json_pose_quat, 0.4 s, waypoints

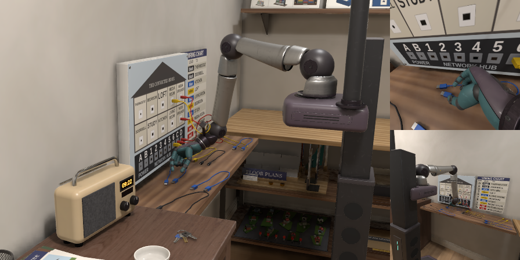R 572 4 48, 3 69 -72, 100 -5 -1, 14, tips 15 27 125, 15 67 126, 6 44 75, -10 40 66, -22 39 60. Base. Camera -43 1598 624, 31 -92 -24, -95 -33 1
{"arm": {"position": [0.572, 0.004, 0.048], "rotation": [0.259, -0.674, -0.638, -0.269], "gripper": 0.014, "thumb": [0.015, 0.027, 0.125], "index": [0.015, 0.067, 0.126], "middle": [0.006, 0.044, 0.075], "ring": [-0.010, 0.040, 0.066], "little": [-0.022, 0.039, 0.060]}, "base": [0.000, 0.000, 0.000]}

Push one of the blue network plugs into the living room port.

{"arm": {"position": [0.572, 0.022, 0.017], "rotation": [0.254, -0.676, -0.636, -0.271], "ring": [-0.010, 0.040, 0.067], "little": [-0.021, 0.039, 0.060]}}
